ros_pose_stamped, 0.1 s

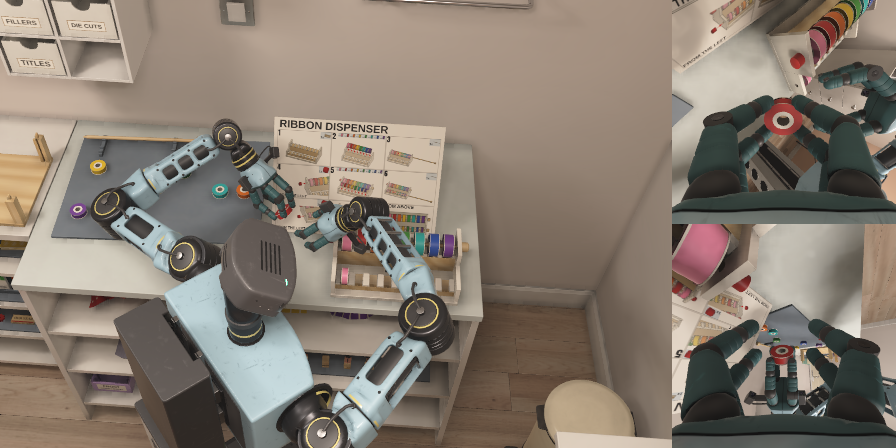R 372 254 160, -21 63 -75, -95 -32 0, 50, tips 19 -33 131, 19 33 131, -19 34 131, -19 -34 131. L 345 345 163, 24 -64 -73, 27 -68 69, 17, tips 19 15 130, 19 -18 131, -19 -20 131, -19 18 131. Base. Camera -261 -671 1544, 38 51 -77, 81 -58 2
right_pose: {position: {x: 0.3716, y: 0.2540, z: 0.1600}, orientation: {x: -0.760, y: 0.545, z: 0.287, w: 0.207}}
right_gripper: {position: 0.0503}
right_thumb: {thumb_x: 0.0187, thumb_y: -0.0334, thumb_z: 0.1309}
right_index: {index_x: 0.0186, index_y: 0.0331, index_z: 0.1311}
right_middle: {middle_x: -0.0186, middle_y: 0.0342, middle_z: 0.1314}
right_ring: {ring_x: -0.0186, ring_y: -0.0343, ring_z: 0.1309}
left_pose: {position: {x: 0.3454, y: 0.3453, z: 0.1631}, orientation: {x: 0.913, y: 0.172, z: 0.062, w: 0.364}}
left_gripper: {position: 0.0172}
left_thumb: {thumb_x: 0.0194, thumb_y: 0.0153, thumb_z: 0.1302}
left_index: {index_x: 0.0186, index_y: -0.0181, index_z: 0.1306}
left_middle: {middle_x: -0.0186, middle_y: -0.0197, middle_z: 0.1309}
left_ring: {ring_x: -0.0186, ring_y: 0.0183, ring_z: 0.1308}
base: {forward: 0.0000, left: 0.0000, turn_left: 0.000}

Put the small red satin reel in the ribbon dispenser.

right_pose: {position: {x: 0.3712, y: 0.2547, z: 0.1604}, orientation: {x: -0.758, y: 0.545, z: 0.291, w: 0.208}}
right_gripper: {position: 0.0504}
right_thumb: {thumb_x: 0.0187, thumb_y: -0.0335, thumb_z: 0.1309}
right_middle: {middle_x: -0.0186, middle_y: 0.0342, middle_z: 0.1316}
right_ring: {ring_x: -0.0186, ring_y: -0.0340, ring_z: 0.1309}
left_pose: {position: {x: 0.3581, y: 0.2939, z: 0.1739}, orientation: {x: 0.902, y: 0.149, z: 0.067, w: 0.399}}
left_gripper: {position: 0.0024}
left_thumb: {thumb_x: 0.0184, thumb_y: 0.0025, thumb_z: 0.1251}
left_index: {index_x: 0.0186, index_y: 0.0033, index_z: 0.1216}
left_middle: {middle_x: -0.0186, middle_y: 0.0052, middle_z: 0.1209}
left_ring: {ring_x: -0.0186, ring_y: -0.0039, ring_z: 0.1208}
